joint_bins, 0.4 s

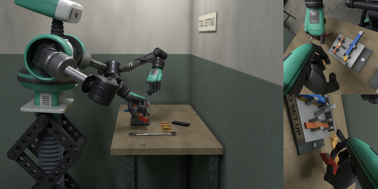R joints 68 33 -90 124 20 -89 48, 414 -29 43, 25 -38 -89, 83 56 0, 2, tips 18 34 106, 20 56 109, 6 45 62, -10 43 56, -22 42 51. L joints 63 34 -47 86 89 -103 -70, 480 146 130, 7 15 -99, 42 89 17, 12, tips 18 -28 106, 18 -66 108, 6 -43 74, -10 -40 66, -22 -39 59. Torso joints 306. Base. Camera 374 -1639 442, 3 98 -17, 100 -3 0

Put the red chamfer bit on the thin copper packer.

136 134 127 138 140 163 88 0 128 129 127 128 127 127 128 128 128 128 128 128 128 128 128 128 128 128 128 128 128 128 33 128 128 128 128 128 128 128 128 128 128 128 128 128 128 128 128 128 128 128
